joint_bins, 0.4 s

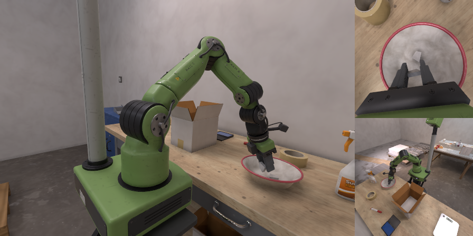R joints -7 47 -47 117 -31 -3 -161, 447 -172 58, 39 -18 -90, -54 -84 -7, 33. Torso joints 277. Camera -222 -387 361, 66 72 -21, 74 -67 4

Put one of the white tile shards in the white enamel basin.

132 143 134 127 128 115 130 78 128
